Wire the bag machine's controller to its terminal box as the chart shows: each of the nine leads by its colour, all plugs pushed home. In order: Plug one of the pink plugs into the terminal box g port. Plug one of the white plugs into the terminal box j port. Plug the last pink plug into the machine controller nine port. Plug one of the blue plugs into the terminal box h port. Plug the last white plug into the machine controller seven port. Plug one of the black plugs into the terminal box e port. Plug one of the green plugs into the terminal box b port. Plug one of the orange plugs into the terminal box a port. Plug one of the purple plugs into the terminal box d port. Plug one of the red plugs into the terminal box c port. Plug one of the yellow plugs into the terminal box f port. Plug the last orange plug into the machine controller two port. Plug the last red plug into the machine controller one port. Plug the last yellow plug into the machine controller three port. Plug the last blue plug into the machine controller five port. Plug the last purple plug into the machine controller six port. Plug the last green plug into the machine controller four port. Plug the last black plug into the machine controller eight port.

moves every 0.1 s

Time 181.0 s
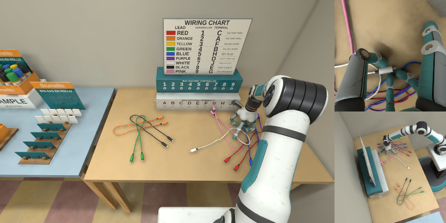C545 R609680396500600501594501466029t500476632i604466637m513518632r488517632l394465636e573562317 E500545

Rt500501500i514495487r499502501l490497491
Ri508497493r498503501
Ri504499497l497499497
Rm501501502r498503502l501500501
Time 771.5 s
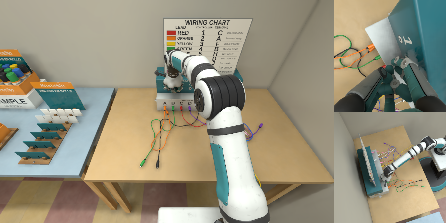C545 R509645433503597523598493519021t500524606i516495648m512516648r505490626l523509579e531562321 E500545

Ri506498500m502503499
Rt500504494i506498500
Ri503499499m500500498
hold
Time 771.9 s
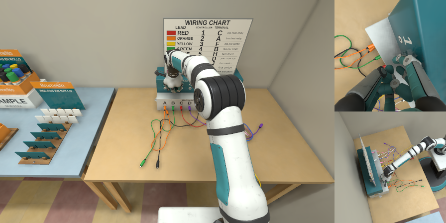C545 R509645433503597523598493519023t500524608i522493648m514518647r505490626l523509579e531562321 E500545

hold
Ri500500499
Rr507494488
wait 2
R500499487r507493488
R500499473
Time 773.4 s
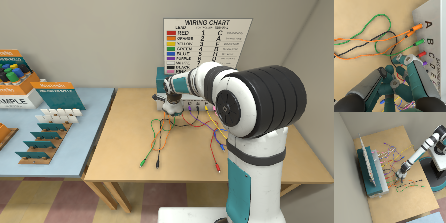C545 R508655391502597522597494522023t500524606i521493646m514518646r505490626l523509579e534542295 E500545

R501525463
R501530471499500500500
R501529483
R501523493
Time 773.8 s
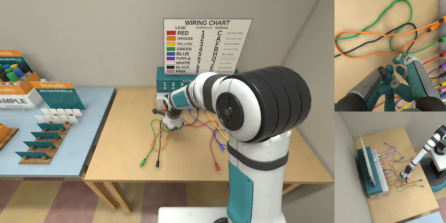C545 R508667380502598521597493522023t500524608i521493646m513518646r505490626l523509579e534541293 E500545

R501512497
R501503498
R501499499
hold
hold
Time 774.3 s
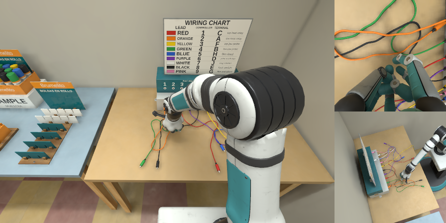C545 R508670380502598521597493522023t500524607i521493646m513518646r505490626l523509579e533542294 E500545

hold
hold
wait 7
R500500508500494500500
R499501516500489500500
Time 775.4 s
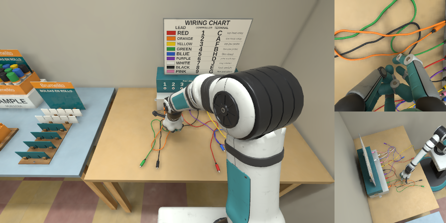C545 R508670382501598521596493526023t500524607i521493646m513518646r505490626l523509579e533542295 E500545

R498502521500486500500
R498503521500486500500
R499502518500488500500
R499500513500491500500
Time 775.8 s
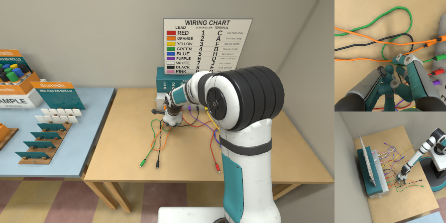C545 R506671391497598520589493544023t500524608i521493646m514518646r505490626l523509579e532546302 E500545

R500500506500495501500
hold
R501499499501500500500
hold
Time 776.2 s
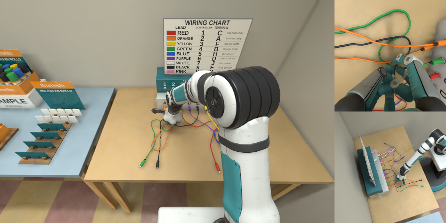C545 R506671392496598521587494548023t500524607i521493646m513518646r505490626l523509579e532547303 E500545

hold
R501506499
R500513499
R500514499
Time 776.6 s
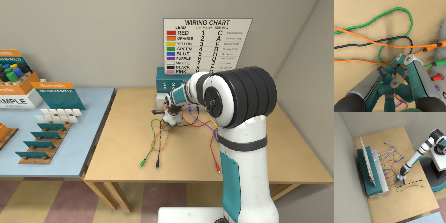C545 R506674392496598521587493548023t500524608i521493646m513518646r505490626l523509579e532548305 E500545

R501510499
R501505498
hold
R501499499
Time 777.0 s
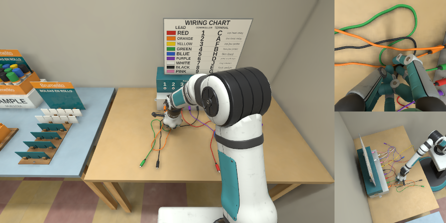C545 R506677392496598521587493548023t500524607i521493646m514518646r505490626l523509579e531549306 E500545

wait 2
Ri494502500m496495500
hold
Ri494502500m496495500
Ri494502500m496495500
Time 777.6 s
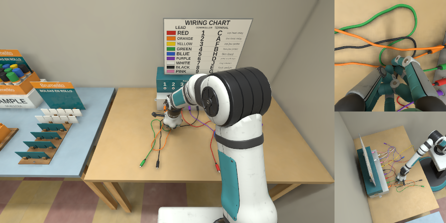C545 R506677392496598521587493548020t500524608i517495647m511514647r505490625l523509579e531549306 E500545

Ri494502500m496495499
Ri494502499m496495499
Ri494502499m496495499
Ri494502499m496494499
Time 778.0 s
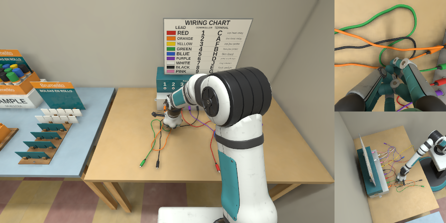C545 R506677392496598521587493548017t500524607i512496647m507511647r505490626l523509579e531549306 E500545

Ri494503499
Ri494504499m498496499
Ri494505498m499496499
Rt500503493i492507496
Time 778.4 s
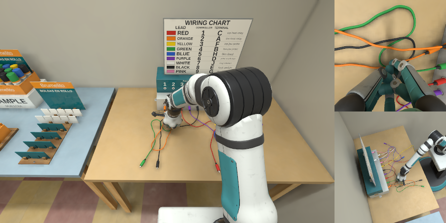C545 R506677393496598521587493548016t500525606i509496649m505511648r505490626l523509580e531549306 E500545

R501500498t500503493i491508494
R501493497i492508494r507493488
R501485495499501500500i495508495
R499479491500504500500t500504494i498503497
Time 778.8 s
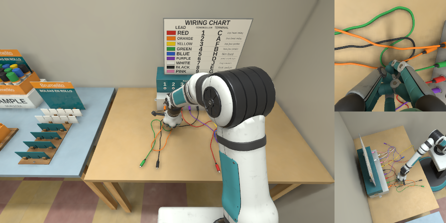C545 R506674391496598520588494548015t500524606i507498647m503511648r505490626l523509579e532547304 E500545

R496478488500506500500i500501499
R495480484500506500500i500500499
R496484481500506500500t500503493i500501500
R496490479500505500500t500503493
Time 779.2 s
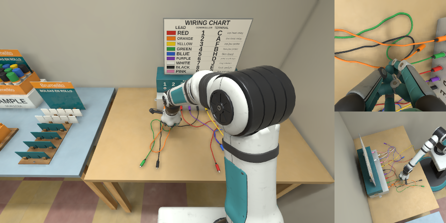C545 R504666385498598521592493539015t500525606i508496647m504510648r505490626l523509580e533543296 E500545

R496495476500505500500
R496497475500504500500i499502499
R496498474500503500500t500504494
R497498474499504500500t500504494
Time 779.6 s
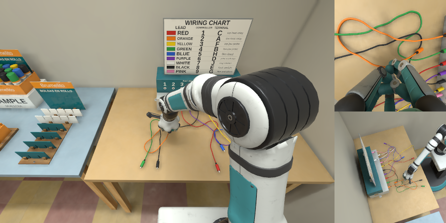C545 R502665375499598521594493534015t500524606i509496647m505510648r505490626l523509579e533539288 E500545

R497498475499504500500
R497502476t500503493
R498506476500502501500
R500508479
